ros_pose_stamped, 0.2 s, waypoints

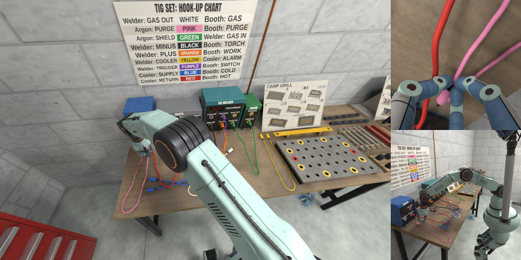R 538 403 43, 17 0 -99, 1 100 0, 2, tips 0 -13 147, 4 4 148, -7 5 143. Base. Head -8 46. Camera 52 199 685, 69 -10 -72, -14 -99 0
pose: {position: {x: 0.5385, y: 0.4027, z: 0.0428}, orientation: {x: 0.003, y: 0.996, z: 0.001, w: 0.084}}
gripper: {position: 0.0025}
thumb: {thumb_x: 0.0000, thumb_y: -0.0132, thumb_z: 0.1466}
index: {index_x: 0.0044, index_y: 0.0037, index_z: 0.1477}
middle: {middle_x: -0.0070, middle_y: 0.0053, middle_z: 0.1434}
base: {forward: 0.0000, left: 0.0000, turn_left: 0.000}
head: {pan: -0.138, tilt: 0.803}

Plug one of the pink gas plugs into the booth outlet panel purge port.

pose: {position: {x: 0.5295, y: 0.4039, z: 0.0649}, orientation: {x: 0.003, y: 0.996, z: 0.001, w: 0.084}}
gripper: {position: 0.0000}
thumb: {thumb_x: 0.0000, thumb_y: -0.0072, thumb_z: 0.1436}
index: {index_x: -0.0065, index_y: -0.0032, index_z: 0.1409}
middle: {middle_x: -0.0049, middle_y: 0.0034, middle_z: 0.1425}
base: {forward: -0.0004, left: 0.0000, turn_left: 0.000}
head: {pan: -0.129, tilt: 0.803}
